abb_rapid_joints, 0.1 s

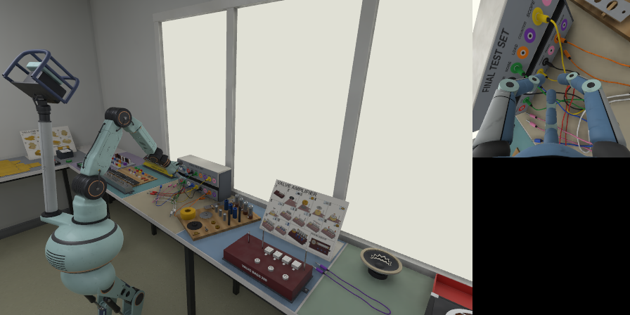R joints 10 21 118 -107 21 -62, 540 -189 179, 54 -46 -71, -68 27 -69, 24, tips 0 -20 147, 18 10 147, -17 10 147. Torso joints 284. Base. Camera -872 -1080 857, 89 33 -31, 35 -94 2
MoveAbsJ [10.1,20.9,117.9,-106.8,21.0,-62.3], vmax, fine, tool0;
g_MoveTo 24.1;
Set_thumb [0.0,-19.8,146.6];
Set_index [17.6,10.3,146.8];
Set_middle [-17.3,10.0,146.5];
Set_torso [284.1];
Set_base [0.0,0.0,0.0];

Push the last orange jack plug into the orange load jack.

MoveAbsJ [17.1,21.5,119.1,-116.1,16.9,-49.9], vmax, fine, tool0;
g_MoveTo 23.5;
Set_thumb [0.0,-19.6,146.5];
Set_index [17.7,10.2,146.8];
Set_middle [-17.7,10.6,146.5];
